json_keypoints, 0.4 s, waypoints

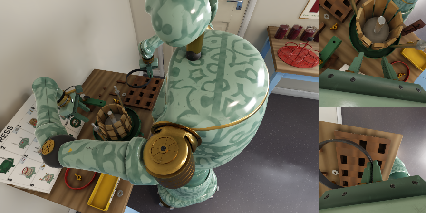R 345 -375 899, 1 0 -100, -92 -38 0, 4. L 511 55 1006, -30 -16 -94, -46 89 0, 50. Base. Camera 15 359 1628, 22 -56 -80, -96 -29 -6
{"right": {"points": [344.1, -374.6, 1018.6, 355.8, -370.4, 898.6, 333.6, -379.6, 898.5]}, "left": {"points": [547.1, 74.0, 1118.9, 494.9, 86.4, 1006.0, 526.7, 24.2, 1006.1]}, "base": [0.0, 0.0, 0.000]}

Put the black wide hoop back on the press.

{"right": {"points": [342.2, -316.5, 1155.8, 352.1, -312.7, 1035.8, 333.7, -320.4, 1035.7]}, "left": {"points": [546.8, 74.3, 1119.0, 494.7, 86.7, 1006.1, 526.5, 24.4, 1006.3]}, "base": [0.1, 0.0, 0.000]}
